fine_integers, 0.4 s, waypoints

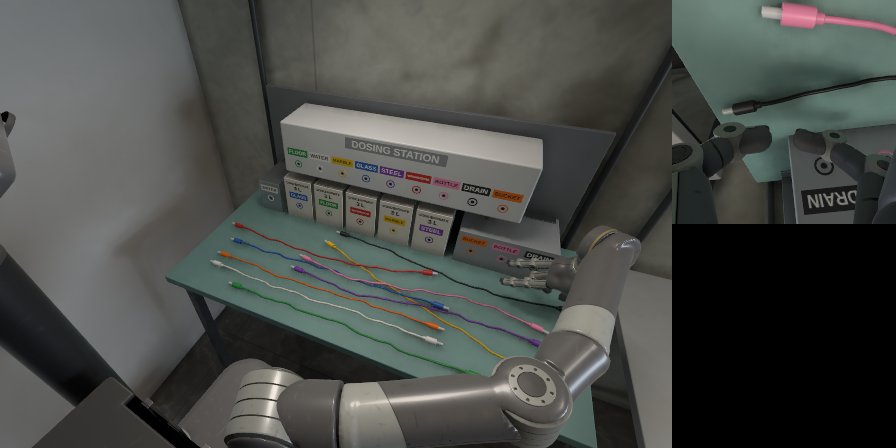R 729 -414 882, 35 7 -93, 4 100 9, 19, tips 0 -24 157, 30 123 159, 0 19 158, -30 125 157. Base. Camera -73 -213 1648, 65 40 -65, 50 -86 -2
72932,-41442,88196,756,27831,1109,1889,0,-2367,15733,3034,12302,15855,0,1852,15843,-3034,12457,15716,0,0,0

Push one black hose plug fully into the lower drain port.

72831,-39765,89340,-2781,27573,2572,1372,0,-2243,15750,3034,12458,15674,0,2052,15987,-3034,12501,15685,0,0,0
